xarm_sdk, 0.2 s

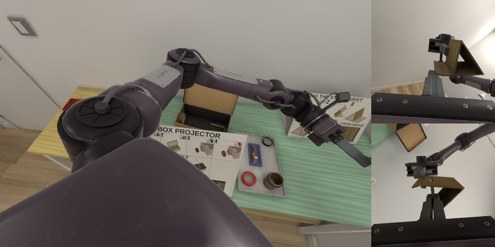R 528 -142 1186, 15 99 4, -75 8 65, 2. L 537 -71 1133, -14 -99 -3, -72 8 69, 0. Base. Head 54 54. Camera 100 58 1499, 34 48 -81, 81 -59 0
right.set_servo_cartesian([528.0, -142.2, 1185.8, 86.2, 49.0, 168.6])
right.set_gripper_position(15)
left.set_servo_cartesian([536.8, -71.5, 1132.8, 92.4, -46.5, -9.9])
left.set_gripper_position(0)
base.move(0.0, 0.0, 0.0)
head.move(54.1, 54.0)

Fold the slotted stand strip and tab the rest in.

right.set_servo_cartesian([526.7, -140.8, 1178.7, 88.9, 48.3, 171.2])
right.set_gripper_position(0)
left.set_servo_cartesian([535.9, -72.7, 1145.0, 91.2, -59.3, -9.3])
head.move(54.0, 53.9)
